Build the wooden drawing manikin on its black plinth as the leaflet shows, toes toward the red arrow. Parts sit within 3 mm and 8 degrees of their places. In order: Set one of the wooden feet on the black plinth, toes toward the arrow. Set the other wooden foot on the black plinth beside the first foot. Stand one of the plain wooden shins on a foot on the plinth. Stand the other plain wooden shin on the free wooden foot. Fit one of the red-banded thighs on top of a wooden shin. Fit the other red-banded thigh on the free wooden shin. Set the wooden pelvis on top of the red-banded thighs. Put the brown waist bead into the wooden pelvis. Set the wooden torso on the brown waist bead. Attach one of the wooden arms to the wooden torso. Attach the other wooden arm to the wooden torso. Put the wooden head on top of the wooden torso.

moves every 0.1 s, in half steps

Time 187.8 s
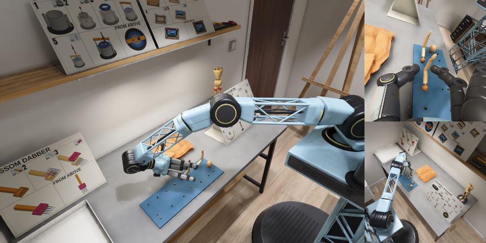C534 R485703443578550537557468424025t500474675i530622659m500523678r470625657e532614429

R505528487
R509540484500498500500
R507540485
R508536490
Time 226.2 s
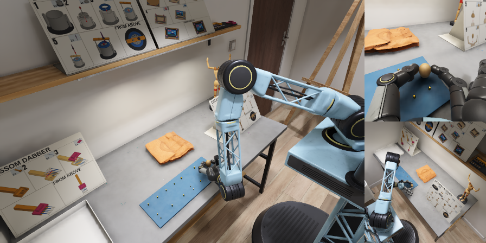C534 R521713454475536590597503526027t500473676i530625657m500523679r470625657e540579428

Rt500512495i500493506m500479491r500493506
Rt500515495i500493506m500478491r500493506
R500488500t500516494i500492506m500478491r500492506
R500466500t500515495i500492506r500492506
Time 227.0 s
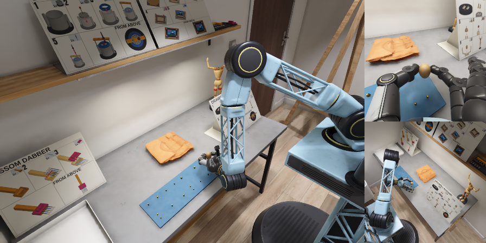C534 R522696455475536590596503526024t500474675i530607671m500521677r470607671e548562431

R519406548500504500500i500493504r500493504
R522408556500506500500
R524412562503508500500i500495502r500495502
R525416563503508500500
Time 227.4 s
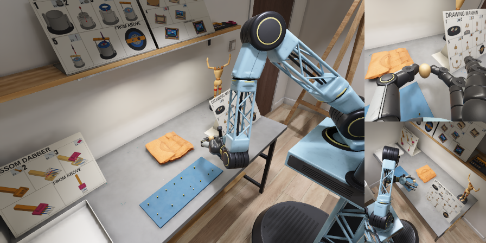C534 R526677466478536591597503523024t500474675i530600674m500521677r470600674e562543438

R528422568500506500500i500497501m500478492r500497501
R533428575500506500500i500496501r500496502
R535434581502506499500
R533440582502506499500
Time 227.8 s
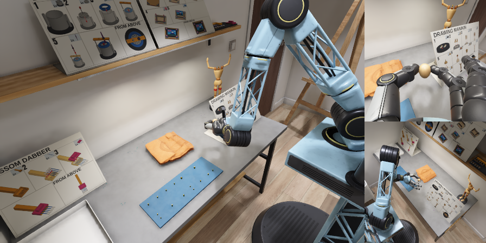C534 R532662482482536591598502519024t500474675i530595676m500521678r470595676e579529443

R537444584501506502500
R538444586501506502500
R536444587500506500500
R535444585500506500500
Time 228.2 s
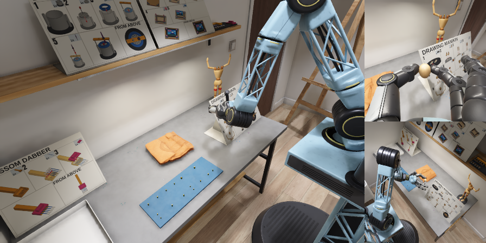C534 R540650500485536592599503515024t500474675i530594676m500521678r470594677e594519447

R536448587500508500500
R531452590500506500500
R526458597500506500500
R521466600500506500500
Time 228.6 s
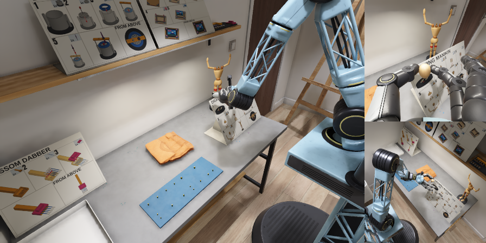C534 R547640519490536593599503510023t500474675i530594676m500521678r470594677e607513449

R518472602500506500500
R513476603501504502500
R515476605501504502500
R513478606500506500500
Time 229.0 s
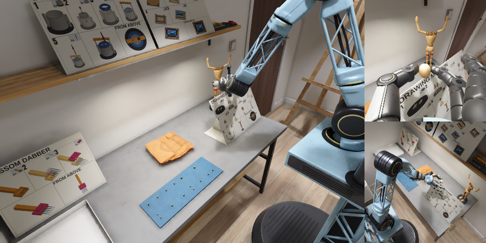C534 R550634541493536593600503506024t500474675i530594676m500521678r470594677e612512454

R512478604500506500500
R512478604500506500500
R512478604500504500500
R513480606500504500500
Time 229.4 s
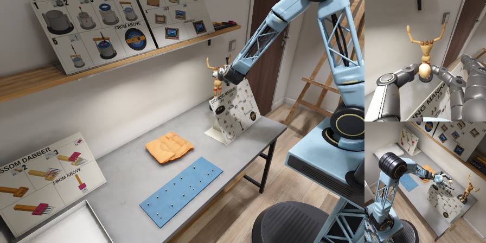C534 R553629564498536593600502501023t500474675i530594676m500521678r470594677e614513461

R513482606
R511486607501502502500
R510492605
R509498606
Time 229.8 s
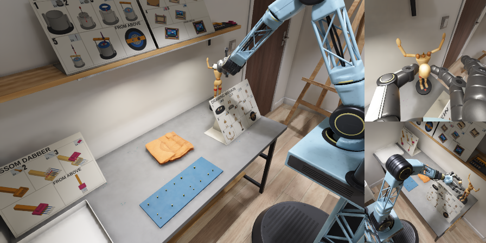C534 R555626586500536593600503499024t500474675i530594676m500521678r470594677e614517469

R505500601
R498502592
R492504579
R485504562
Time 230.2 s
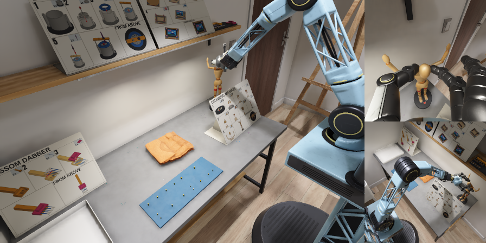C534 R556626604500536593600503499024t500474675i530594676m500521678r470594677e612522479

R483504546
R486504532
R491502519
R495502506
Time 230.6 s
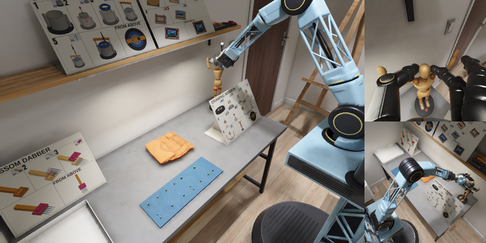C534 R553627614499536593600503499024t500474675i530594676m500521678r470594677e610526483

hold
hold
hold
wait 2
R502502503502500499500
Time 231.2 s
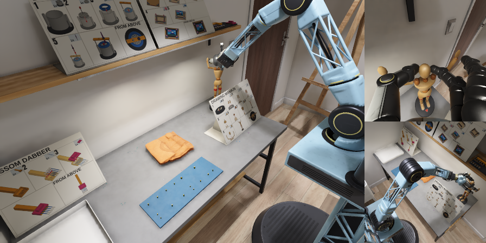C534 R553627614499536593600503500024t500474675i530594676m500521678r470594677e609526483

R505502504
R505506504
R503508500
R500512500
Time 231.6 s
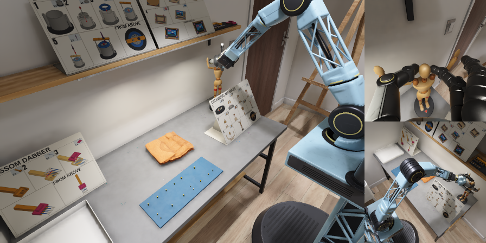C534 R553628615499535594600502500024t500474675i530594676m500521678r470594677e609527484

R498510501
R500508500
R500510500
R500512500
